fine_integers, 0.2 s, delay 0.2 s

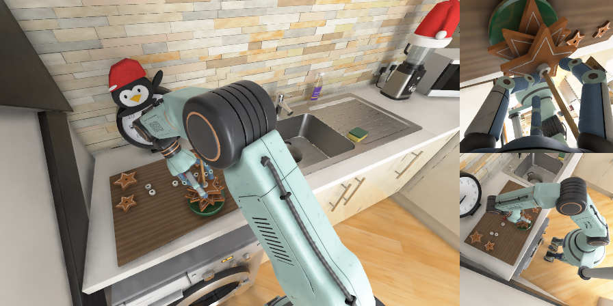R 439 63 1021, -41 -33 -85, -46 -73 51, 53, tips 0 -1 143, 42 24 149, -47 27 147. Base. Camera 45 170 1539, 64 -36 -68, -49 -87 0
43850,6250,102148,25272,-7912,-4201,5315,0,-136,14312,4162,2444,14938,-4703,2673,14704,0,0,0

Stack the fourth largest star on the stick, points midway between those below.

48624,7720,104151,25623,-7015,-3918,5587,0,-28,14208,4712,2744,14689,-4720,2664,14719,14,-14,-1
